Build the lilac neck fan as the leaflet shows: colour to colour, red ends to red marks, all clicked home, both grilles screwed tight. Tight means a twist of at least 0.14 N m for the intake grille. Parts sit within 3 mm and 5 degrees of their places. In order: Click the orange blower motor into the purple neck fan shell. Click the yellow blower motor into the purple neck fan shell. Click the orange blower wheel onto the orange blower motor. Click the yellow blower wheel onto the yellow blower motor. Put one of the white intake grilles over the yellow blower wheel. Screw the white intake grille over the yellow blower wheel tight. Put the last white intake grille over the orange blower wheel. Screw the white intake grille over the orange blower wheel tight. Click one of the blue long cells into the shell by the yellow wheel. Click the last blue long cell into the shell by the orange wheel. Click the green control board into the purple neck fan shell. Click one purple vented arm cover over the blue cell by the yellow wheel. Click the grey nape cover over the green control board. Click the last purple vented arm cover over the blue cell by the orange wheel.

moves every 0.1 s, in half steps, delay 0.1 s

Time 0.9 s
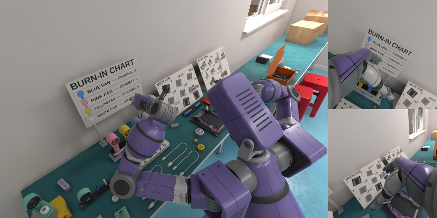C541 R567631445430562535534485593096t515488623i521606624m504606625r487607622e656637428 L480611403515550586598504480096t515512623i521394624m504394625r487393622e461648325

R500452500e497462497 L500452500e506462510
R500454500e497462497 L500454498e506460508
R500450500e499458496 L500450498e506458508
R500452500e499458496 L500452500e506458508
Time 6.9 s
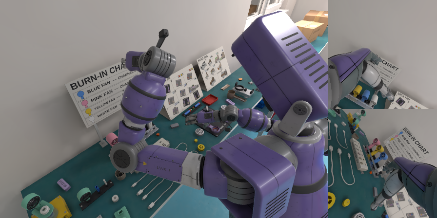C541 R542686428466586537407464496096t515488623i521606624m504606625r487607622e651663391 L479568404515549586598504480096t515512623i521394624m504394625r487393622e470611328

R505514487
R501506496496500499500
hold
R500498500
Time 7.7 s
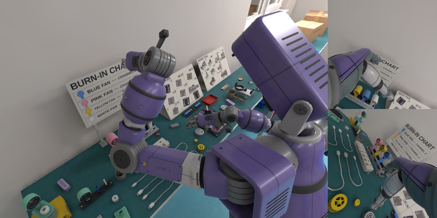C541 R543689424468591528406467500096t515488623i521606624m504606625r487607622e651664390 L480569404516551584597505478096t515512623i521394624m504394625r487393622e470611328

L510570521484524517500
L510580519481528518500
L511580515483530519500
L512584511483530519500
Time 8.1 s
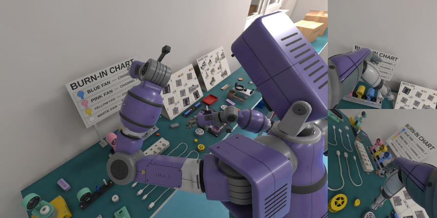C541 R543689424468591528406467500096t515488623i521606624m504606625r487607622e651664390 L482584407523563574591513461096t515512623i521394624m504394625r487393622e469615321

L510586509485530519500e504542466
L509586504487528522500
L510590500487530522500
L512590494487530522500
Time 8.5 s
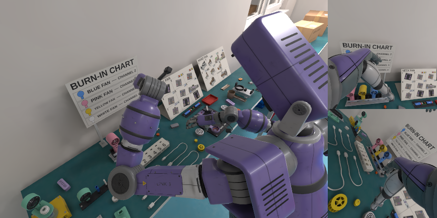C541 R543689424468591528406467500096t515488623i521606624m504606625r487607622e651664390 L484603408527574562578521441096t515512623i521394624m504394625r487393622e469623313

L511596490489530522500
L509596486491528522500
L508598481491528522500
L506600475490528524500
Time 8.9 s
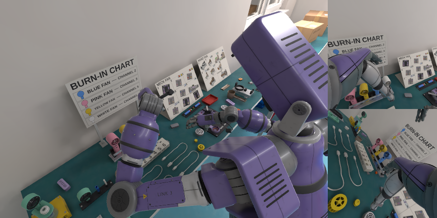C541 R543689424468591528406467500096t515488623i521606624m504606625r487607622e651664390 L486620406526581552562526426096t515512623i521394624m504394625r487393622e470628302

L505598468492528525500
L505602460494528527500
L505602454493526529500
L502598449493524529500
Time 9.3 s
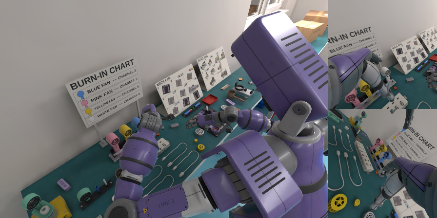C541 R543689424468591528406467500096t515488623i521606624m504606625r487607622e651664390 L487643399519589541538532413096t515512623i521394624m504394625r487393622e472628288

L501598443493522529500
L500592438493520531500
L499588432492520533500e499422461
L498582428490520533500
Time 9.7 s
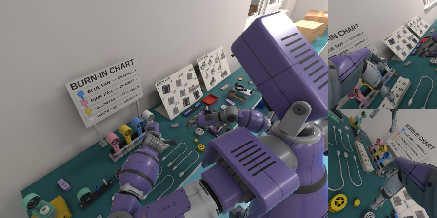C541 R543689424468591528406467500096t515488623i521606624m504606625r487607622e651664390 L487663387504593536517535408096t515512623i521394624m504394625r487393622e473619275

L499576424489518530500
L500570422489518530500
L498562419488518532500
L496552421488516532500
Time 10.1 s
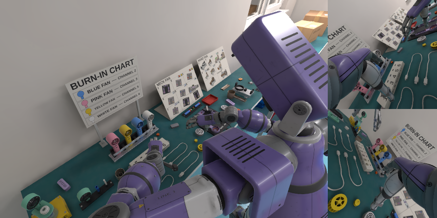C541 R543689424468591528406467500096t515488623i521606624m504606625r487607622e651664390 L486678371487595530497530405096t515512623i521394624m504394625r487393622e471601273

L494544429489512528500
L496530446491508521500
L496514472495504511500
L500504492497502503500
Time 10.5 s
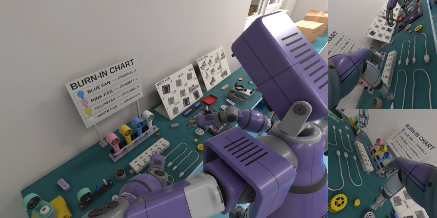C541 R543689424468591528406467500096t515488623i521606624m504606625r487607622e651664390 L484686358473593525485522404096t515512623i521394624m504394625r487393622e472595273

hold
hold
hold
Li501500500r500507501
Li502500500m501500500r500533498
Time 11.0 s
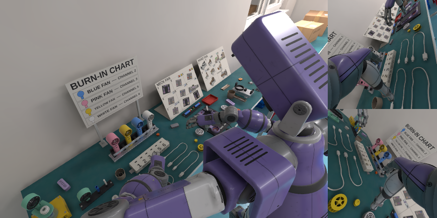C541 R543689424468591528406467500096t515488623i521606624m504606625r487607622e651664390 L484686357473593525484521404096t515512623i521394624m504394625r487393622e472594273

Lm502500500r502562474
Li502500500r502556453
Lr504531450
Lr502508471
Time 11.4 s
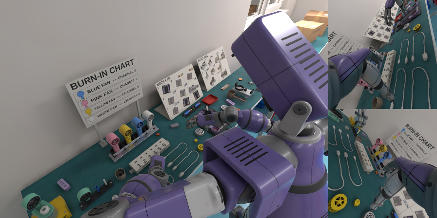C541 R543689424468591528406467500096t515488623i521606624m504606625r487607622e651664390 L484686357473593525484521404096t515512623i523394624m506394625r488453599e472594273

hold
Lr500500495
hold
Ri501500500r500493501
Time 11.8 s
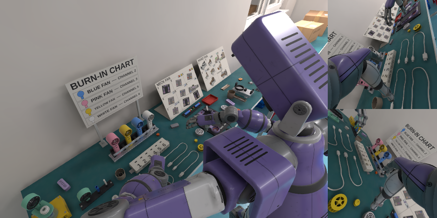C541 R543689424468591528406467500096t515488623i521606624m504606625r487607622e651664390 L484686357473593525484521404096t515512623i524395624m506394625r490460569e472594273

Ri502500500m501500500r500467498
Rm502500500r502438474
Ri502500500r502444453
Rr504469450
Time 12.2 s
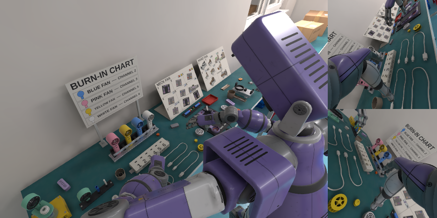C541 R543689424468591528406467500096t515488623i523606624m505606625r487557610e651664390 L484686357473593525484521404096t515512623i524395624m506394625r490459566e472594273

Rr502492471
hold
Rr500500495
hold
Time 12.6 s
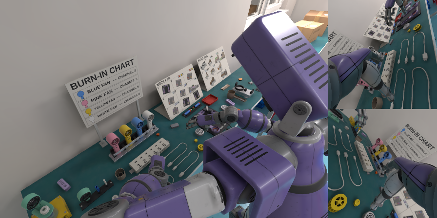C541 R543689424468591528406467500096t515488623i524605624m506606625r490539570e651664390 L484686357473593525484521404096t515512623i524395624m506394625r490459566e472594273

B501498501
B503494502
L500500502 B505491503
B506488505
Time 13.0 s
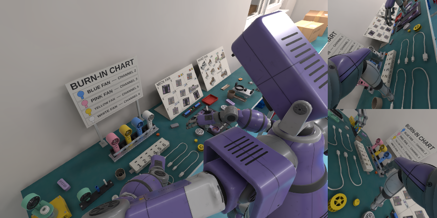C541 R543689424468591528406467499096t515488623i524605624m506606625r490540566e651664391 L485686358473593525485521404096t515512623i524395624m506394625r490459566e473594273

B508485506
B509482507
B511479508
B512476509
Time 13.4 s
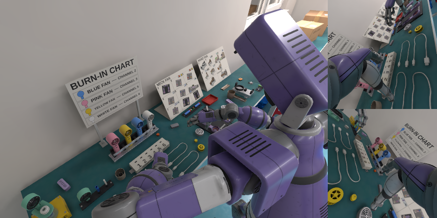C541 R546689430468591527406467498096t515488623i524605624m506606625r490540566e654664398 L488686362472593524486521403096t515512623i524395624m506394625r490459566e477594277

B514474510
B515471511
B516469512
B517467513
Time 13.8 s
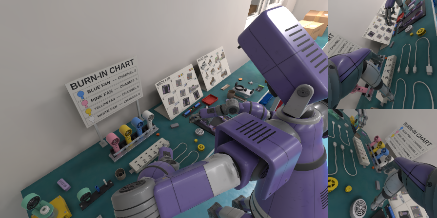C541 R549689439467591526406467495096t515488623i524605624m506606625r490540566e658664409 L494686370471593524489521403096t515512623i524395624m506394625r490459566e485594283

B519466513
B520464514
B520462515
B521461515
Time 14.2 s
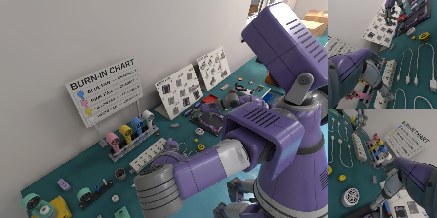C541 R554689450466591525406467491096t515488623i524605624m506606625r490540566e664664425 L501686379471593522493521403096t515512623i524395624m506394625r490459566e495594293

B521460515
B522459516
B522458516
B522458516
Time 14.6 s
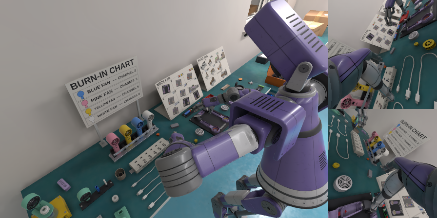C541 R558689464465591523406467487096t515488623i524605624m506606625r490540566e669664443 L509686391469593521498521402096t515512623i524395624m506394625r490459566e507594304

B522459516
B522459516
B522459516
B522459516
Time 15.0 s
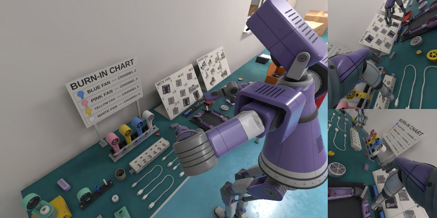C541 R562689477464591522407467483096t515488623i524605624m506606625r490540566e674664463 L515686401469593520501521402096t515512623i524395624m506394625r490459566e518594316

R500500500 B522460516
B521461515
B519463514
B518464514
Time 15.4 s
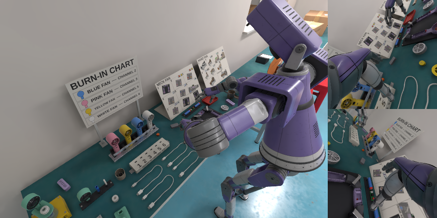C541 R566689493463591520408467479096t515488623i524605624m506606625r490540566e678664482 L523686415468593518506521402096t515512623i524395624m506394625r490459566e529594328

B518465513
B517468512
B516471511
B515473511
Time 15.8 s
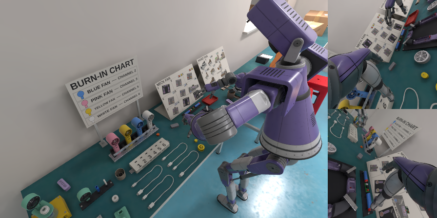C541 R568689505462591518409467476096t515488623i524605624m506606625r490540566e681664498 L528686425467593517510521403096t515512623i524395624m506394625r490459566e537594339

B513476510
B511478509
B510480507
B509483506
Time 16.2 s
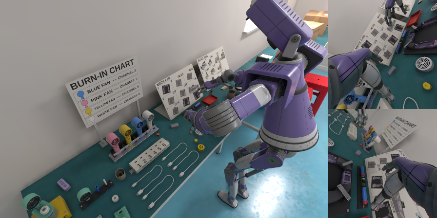C541 R569689513462591517410467473096t515488623i524605624m506606625r490540566e682664510 L531686433467593516512521403096t515512623i524395624m506394625r490459566e543594347

B507486505
B505490504
B504493503
B502496502
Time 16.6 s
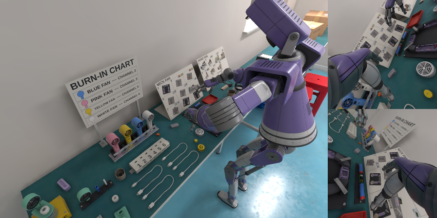C541 R570689517462591517410467472096t515488623i524605624m506606625r490540566e683664517 L533686437466593516514521403096t515512623i524395624m506394625r490459566e547594352

hold
hold
hold
R510502511498510501500t500505501i500492501m500495500
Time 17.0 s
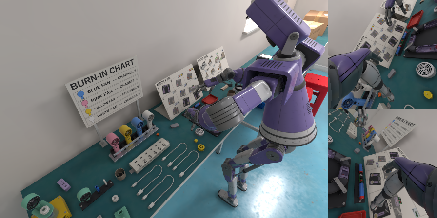C541 R570689518461591517410467472096t515488623i524605624m506606625r490540566e683664518 L534686437466593516514521403096t515512623i524395624m506394625r490459566e547594352

R523504524494522501500t500510501i500486501m500489500
R533506532491530502500t500511501i500486501m500488500
R536506537491534504500t500513500i500489500m500488500
R538508540491536504500t500512500i500489500m500488500
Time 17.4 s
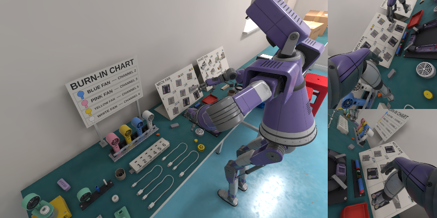C541 R575690523463591518407465487080t515498624i524591626m506595625r490540566e687666515 L533686437466593516514521403096t515512623i524395624m506394625r490459566e547594352

R538506540491538504500t500513500i500489500m500488500
R540508540493538504500t500513500i500490500m500488500
R538506540493536504500t500505500i500495500m500495500
R540508540493536504500t500503500i500497500m500495500
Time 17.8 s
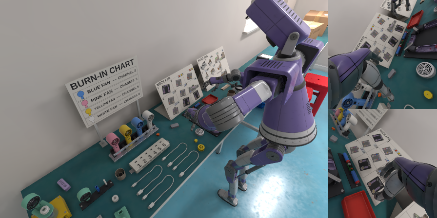C541 R583692531465591522409462514051t515513624i524578626m506581625r490540566e694669506 L533686437466593516514521403096t515512623i524395624m506394625r490459566e547594352

R538506540493536504500t500499500m500499500
R540508540493538504500t500508499i500495499m500495499r500500499
R538508540493536504500t500501500i500499500m500498500r500499500
R535508535495534505500t500505500i500498500m500497500r500500499
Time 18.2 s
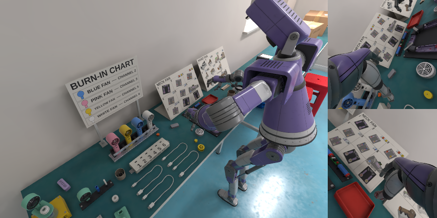C541 R592693539468591525417460539044t515517624i524575625m506577625r490540566e697673496 L533686437466593516514521403096t515512623i524395624m506394625r490459566e547594352

R528506529497528505500t500499500i500502500m501500500r500500501
R517504516
R507500506500506500500i500502500m500501500
hold
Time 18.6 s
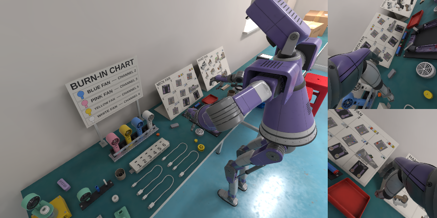C541 R597694544469591528425459553044t515517624i524576625m507576625r490540567e696675488 L533686437466593516514521403096t515512623i524395624m506394625r490459566e547594352

R498500500r500500499
L500500502500498500500
L502494519501492494500
R500500500 L506490536503484488500
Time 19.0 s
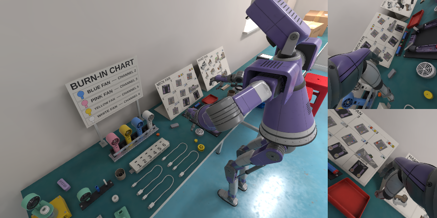C541 R596694544470591528426459553045t515517624i524577625m506577625r490540566e696675488 L533686437466593515514521403096t515512623i524395624m506394625r490459566e547595352

L510486554504478484500
L511484560504472484500
L512482564504470482500
L512482564504470482500
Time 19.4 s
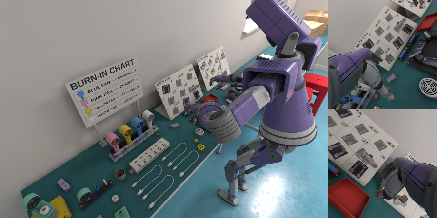C541 R596694544470591528426459553045t515517624i524577625m506577625r490540566e696675488 L535684448474596512534521408096t515512623i524395624m506394625r490459566e548608351

L514482565502472482500
L514482565500472482500
L512482564500472482500
L512484564500470482500
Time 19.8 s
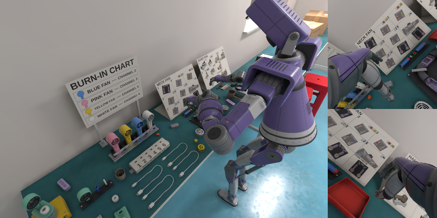C541 R596694544470591528426459553045t515517624i524577625m506577625r490540566e696675488 L539680461485598509554516417096t515512623i524395624m506394625r490459566e551635358

L511486558499472485500
L509486547498478489500
L504492528499488494500
hold
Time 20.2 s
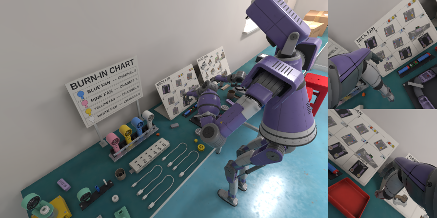C541 R596694544470591528426459553045t515517624i524577625m506577625r490540566e696675488 L541677471493600507568510427096t515512623i524395624m506394625r490459566e552651377

L500500500500498500500
hold
hold
L485508492498490500500t500497501i500506501m500503500
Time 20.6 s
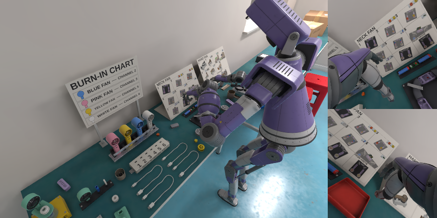C541 R596694544470591528426459553045t515517624i524577625m506577625r490540566e696675488 L541677472494600507570509429096t515512623i524395624m506394625r490459566e552652379

L469516484499478498500t500492501i500511501m500508500
L456524479500468498500t500488501i500514501m500512500e503502495
L450526476500464498500t500489500i500512500m500512500
L448528476499462498500t500488500i500511500m500512500
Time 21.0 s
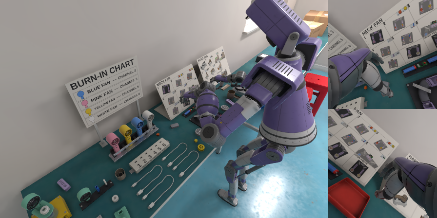C541 R596694544470591528426459553045t515517624i524577625m506577625r490540566e696675488 L535680469494600505580508441082t515503624i524407626m506403625r490459566e552653379

L446528475499460498500t500488500i500511500m500512500
L447530473499460498500t500486500i500512500m500512500
L447530473499460498500t500488500i500511500m500512500
L449528474500462498500t500489500i500511500m500512500
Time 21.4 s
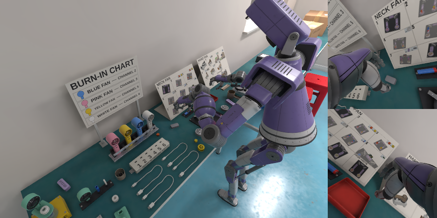C541 R596694544470591528426459553045t515517624i524577625m506577625r490540566e696676488 L524686464495600503594505465053t515488624i524422626m506418625r490459566e554655379

L449528474500462498500t500490500i500506500m500510500
L449528474498462500500t500498500i500504500m500505500
L449530472498460500500t500497500m500503500
L451528472500460500500t500499500i500502500
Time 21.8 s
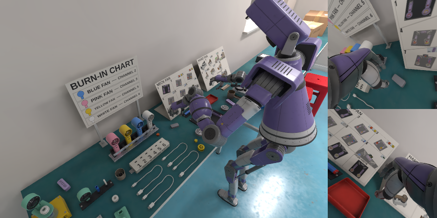C541 R596694544470591528426459553045t515517624i524577625m506577625r490540566e696676488 L514691459496600502599504489034t515478624i524429626m506429625r490459566e555657382

L451528472500462498500t501491499i499505499m500505499r500500498e499504520
L451530474500462498500t500499500i500500499m500501500r500501500
L449530472498462500500t500499500i500499500
L449532472498460500500t499502500r500500501
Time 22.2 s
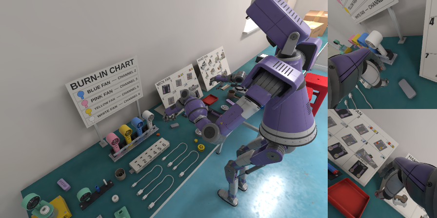C541 R596694544470591528426459553045t515517624i524577625m506577625r490540566e696675488 L503698453498600501598502520027t516474624i523433625m506432625r490460566e556659386

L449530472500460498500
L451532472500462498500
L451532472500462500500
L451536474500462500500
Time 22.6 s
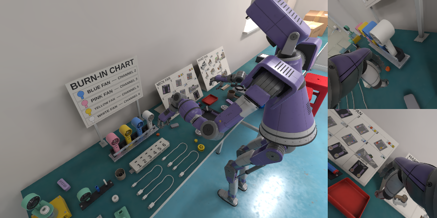C541 R596694544470591528426459553045t515517624i524577625m506577625r490540566e696675488 L492705447499600500589500546030t515476624i524431625m506431625r490460566e555660393

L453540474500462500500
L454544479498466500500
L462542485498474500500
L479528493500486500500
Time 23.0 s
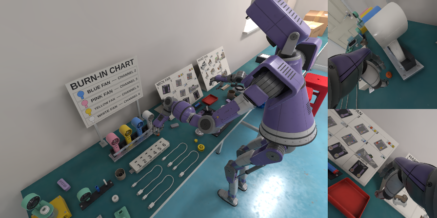C541 R596694544470591528426459553045t515517624i524577625m506577625r490540566e696675488 L483713442500600500574500567030t515476624i524431625m506431625r490460566e554659403

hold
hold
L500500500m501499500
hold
